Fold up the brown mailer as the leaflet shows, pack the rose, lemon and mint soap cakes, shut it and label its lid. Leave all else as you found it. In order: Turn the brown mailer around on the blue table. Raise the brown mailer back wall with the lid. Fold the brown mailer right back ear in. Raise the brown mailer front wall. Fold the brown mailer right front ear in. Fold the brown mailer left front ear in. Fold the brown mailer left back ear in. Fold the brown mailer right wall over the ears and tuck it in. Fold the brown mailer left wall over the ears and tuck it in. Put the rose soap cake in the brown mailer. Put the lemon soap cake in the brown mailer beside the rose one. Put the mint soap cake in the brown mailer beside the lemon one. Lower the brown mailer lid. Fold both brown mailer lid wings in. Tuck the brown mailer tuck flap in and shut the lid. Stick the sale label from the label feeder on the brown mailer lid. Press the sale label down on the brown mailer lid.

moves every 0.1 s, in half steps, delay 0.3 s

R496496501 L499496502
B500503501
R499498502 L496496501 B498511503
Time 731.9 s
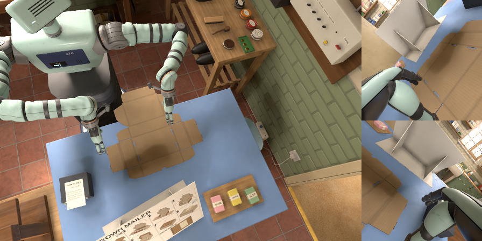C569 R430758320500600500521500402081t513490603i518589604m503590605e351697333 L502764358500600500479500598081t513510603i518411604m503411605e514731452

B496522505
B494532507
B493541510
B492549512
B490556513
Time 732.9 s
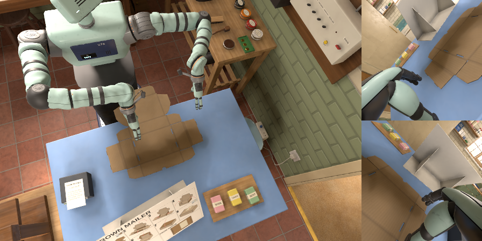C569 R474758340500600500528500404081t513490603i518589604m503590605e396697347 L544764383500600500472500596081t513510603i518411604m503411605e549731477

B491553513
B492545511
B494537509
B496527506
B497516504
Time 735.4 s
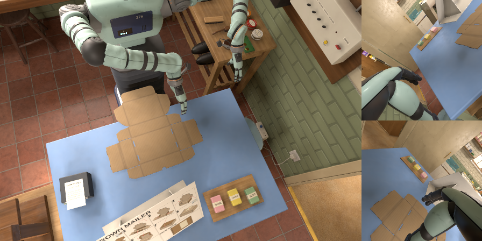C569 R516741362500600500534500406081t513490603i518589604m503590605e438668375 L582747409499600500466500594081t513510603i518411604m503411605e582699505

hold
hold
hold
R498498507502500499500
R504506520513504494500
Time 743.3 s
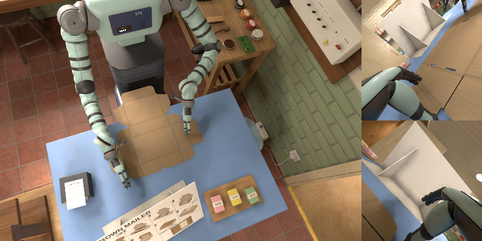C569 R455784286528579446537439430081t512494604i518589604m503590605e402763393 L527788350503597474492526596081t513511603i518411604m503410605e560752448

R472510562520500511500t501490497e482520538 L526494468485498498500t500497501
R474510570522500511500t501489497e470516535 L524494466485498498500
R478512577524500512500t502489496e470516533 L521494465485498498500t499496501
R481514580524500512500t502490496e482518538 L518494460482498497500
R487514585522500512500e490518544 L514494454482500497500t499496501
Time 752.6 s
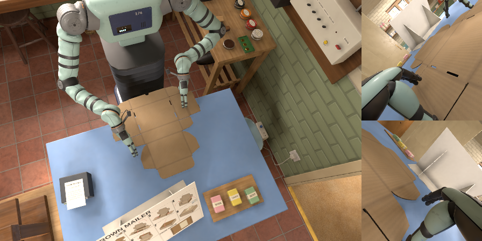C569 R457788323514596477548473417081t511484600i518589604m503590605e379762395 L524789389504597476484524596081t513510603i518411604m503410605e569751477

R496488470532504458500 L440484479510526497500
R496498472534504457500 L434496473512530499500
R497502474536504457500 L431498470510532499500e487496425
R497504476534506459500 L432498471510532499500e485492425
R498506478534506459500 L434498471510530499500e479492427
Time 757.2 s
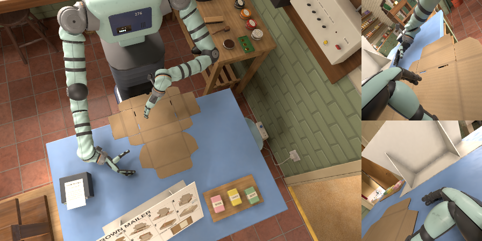C569 R459785303593516534530522407081t512489603i518589604m503590605e398751378 L481783372500600499550501586081t513510603i518411604m503410605e555746433

L499522504498500501500
L499510504491500496500
L498504507483500492500
L498504507474500491500
L498504509468500488500
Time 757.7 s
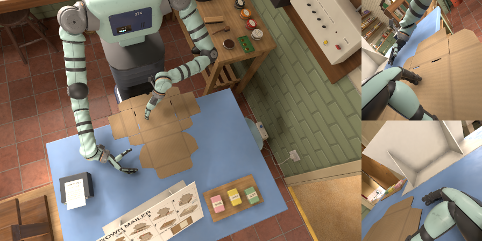C569 R462785305593516534530522407081t512489603i518589604m503590605e397753380 L481790373500600497550503586081t513510603i518411604m503410605e554750437

L498504509465500487500
L498504507466500489500
L500504506470500490500
R505498503 L500502506474500491500
R529498513 L501502504484500494500
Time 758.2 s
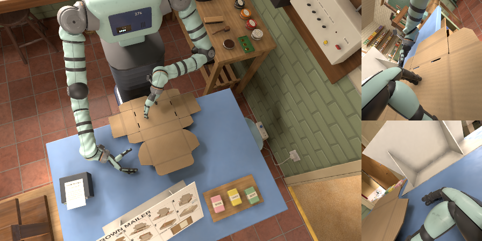C569 R462785305593516534530522407081t512489603i518589604m503590605e397753380 L481791373510595470551521583081t513511603i518411604m503410605e552758445

R554496522 Lt500498500
R567496525
R568498527 L502500499m500501501
R568498527 Lt501496501e502496493
R561496524
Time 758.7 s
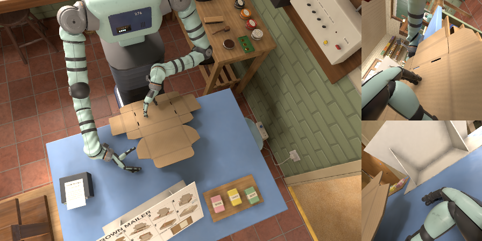C569 R470785308593516534530522407081t512489603i518589604m503590605e401755383 L481791374515589456553530579081t513511603i518411604m503410605e551760449

R537494512501500498500 L501500496512500505500t501494501m500502500
R514492504501500496500 L502500493526500509500
R500492500500500494500 L504500493530498510500t501495501
R498492499502500493500 L502500493532498510500m500503501
R499492498503500495500 L502500493534500509500
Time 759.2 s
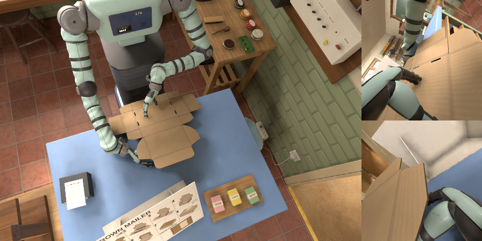C569 R484784313593514534530523407081t512489603i518589604m503590605e406757385 L481791374513592462552526581081t513509603i518411604m503409605e551758446

R502490499503500495500 L502502493534500509500t500499501
R502488499503500495500t503499500 L505504495533498507500t500503500m501503501
R499490498501500496500t504499500 L505506496531502506500t499504500e503468466
R500492500t505499500 L507508494521514502500t499504499m500504502
Rt506498500 L510508493512526499500
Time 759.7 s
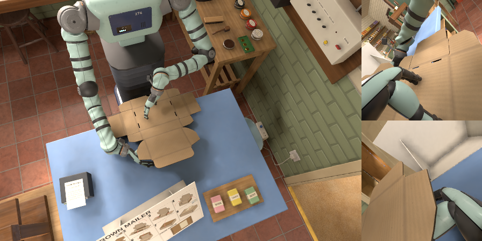C569 R484783313594509534531522408081t509490603i518589604m503590605e407756384 L481790373504599490550507586081t513506604i518411604m503410604e553752437

Rt506497499 L511508495508530498500t500501500
Rt506497499 L511510495505532496500m501502502
Rt506497499 L512510492503532495500
R498496501502500499500t506496499 L510510493503532495500
Rt504496499 L509510493501532496500m501501502
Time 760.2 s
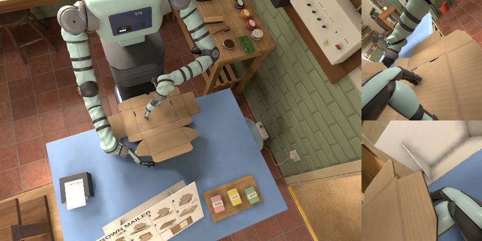C569 R485782313594507534532522408081t511491604i518589604m503590605e408756384 L483790371501600500566499575081t513511603i518411604m503411605e556744433

Rt505496498 L509512493498532494500
Rt506496498 L509512493496532493500
R497494503t505497498 L507514496493530491500m500500502
R494486514499500502500t506497498 L502512501488518487500m500500502
R489478526495500504500t502498499 L499512504481506483500m501500502
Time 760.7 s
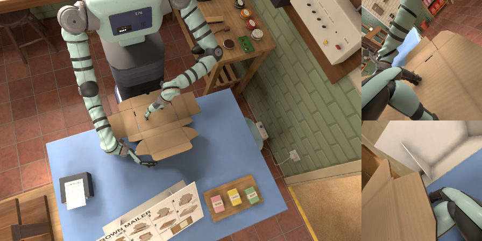C569 R485782312594507534532522408081t513490603i518589604m503590605e408756384 L486790368502600494586501552081t513510603i518411604m504412605e558739430

R484480538494500508500t504497499 L497512505478500481500m501499501
R480486547493498512500t497497499 L498512507476500482500
R481498549492498515500t498495498 L499512504477500484500
R482506547492498515500t495495498 L499510504477500484500
R483504544496498514500t499494497 L499510504476500482500m501499500
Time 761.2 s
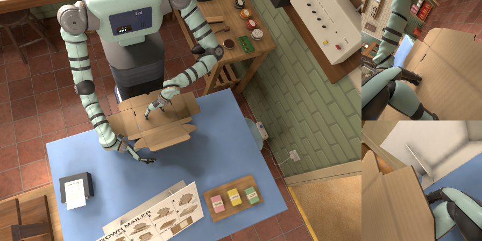C569 R482779319593514533530520407081t518492603i518589604m503590605e397762391 L486790368510596475591501542081t513511603i518411604m503412606e559742434

R483500544496500514500 L499510502476500482500
R483500542494500514500t497494497 L501510502475500484500i502502501
R484502538493498519500t499493497 L501510502475498484500m500500499
R487506535493498521500 L500510500477498486500i503504502
R486510533491498519500 L500510500482500488500
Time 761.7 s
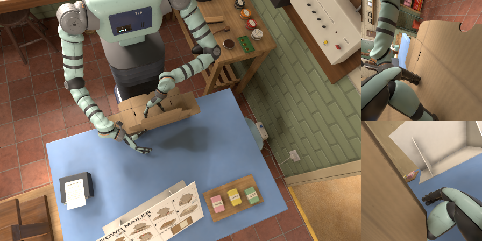C569 R477780331590529532527519406081t518491602i518589604m503590605e384764397 L486791368521585452591501541081t512511603i516409603m504410606e557750441

R489512528490498517500t494495499 L502508499491500490500t502499500i504505502
R492510523490496515500t496495499 L501508498
R495508518491494511500t494496499 L501508498501498496500
R497506511491496507500t497496499 Li505506503
R503500495498498501500t496495498 L503508497503498497500
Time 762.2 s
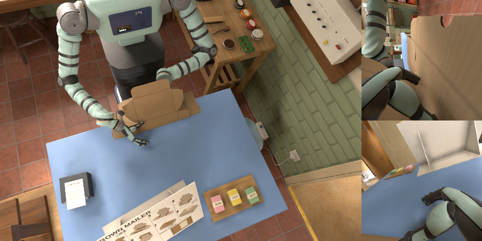C569 R474783340583547529525516404081t518488601i518589604m503590605e378765400 L486791368527574439591501541081t512511603i515409603m504410605e555754445

R509492479506500492500 L503508497508498498500i506507503
R513490465504500486500t496497499 L503506497515498502500t503498501
R515492458499498482500t495499500 L505506495524498506500
R513502457498498480500t495502501 L505506495529498508500i507507503
R506512455496498480500t495505503 L505508495532500510500
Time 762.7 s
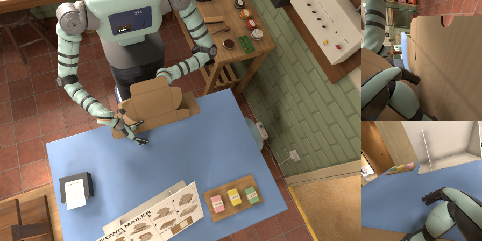C569 R475783338582548531527515405081t520484600i518589604m503590605e380764398 L486791368526576441591501542081t512511603i515410603m504410605e556753444

R491520455495498483500t492508504 L505508495532500510500t503497501i507508503
R480524460494498485500t487509505 L505508496529500508500i508508503
R487510475494498487500t492506503 L504510499519500503500t504496501
Rt495502501 Lt503495501
Rt495500501
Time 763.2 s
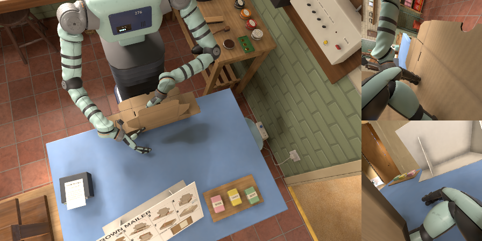C569 R476785327588534532531509405081t521486601i518589604m503590605e388763394 L486791368517591462591501542081t512511603i517410604m504410605e558745436

R499498502 L501512504503500497500t503494501
Rt497499500 Li506509503
hold
Rt500499500 Lt503496500
Li506510503
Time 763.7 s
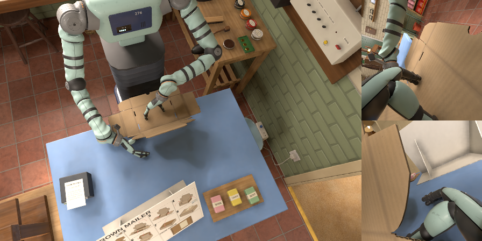C569 R475786325589531533532506406081t513490603i518589604m503590605e389764394 L486791368515593467590501543081t513510603i518410604m504410605e558744435

Lt503496501
R500496500 Li505510503
hold
R500498500
Rt501499500 L503512503t504496501i505510503
Rt501500500
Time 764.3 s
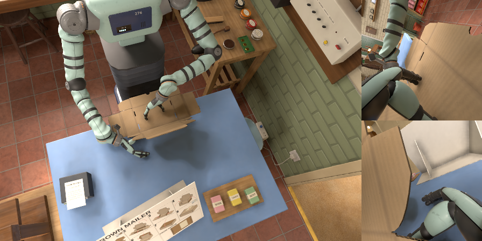C569 R475786325589531532532506406081t512490603i518589604m503590605e389764394 L486791367515593467591501543081t512509603i518410604m504410605e558744435

hold
hold
hold
Rt500499500 Li505511503
hold
hold
Rt500499500 Li504511503
hold
Li504512504
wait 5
R475500493t499499499 L502512501515502502500t504496501
R450502483 L504510499529502508500i504512504
R443502481500502500500t500499500 L504510499534502511500
